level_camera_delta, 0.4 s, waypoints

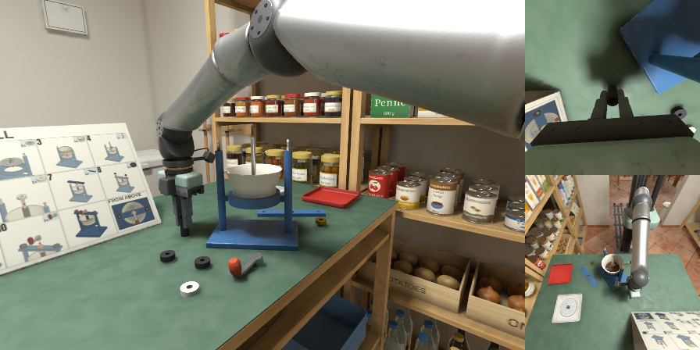R -193 255 632, 1 100 0, 79 -1 -61, 18. Base. Camera 292, 0 22 97, 100 2 0

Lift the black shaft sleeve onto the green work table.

R500500500500500500520 B499500500
